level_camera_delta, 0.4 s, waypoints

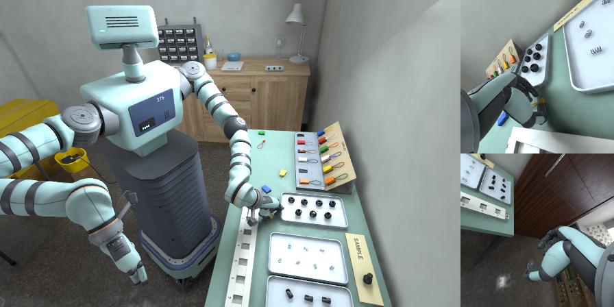R -238 525 247, 0 100 0, 64 0 -77, 16, tips 14 19 91, 14 60 92, 5 36 62. L 102 686 503, 8 100 4, -92 9 -38, 9, tips 14 -24 91, 15 -55 92, 5 -36 63. Base. Camera 688, -4 62 79, 100 6 0

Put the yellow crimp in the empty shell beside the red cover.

R500500500500500500501t500500500m500500500 L500501500500500500493t500495500i500505500m500500500 B500500500
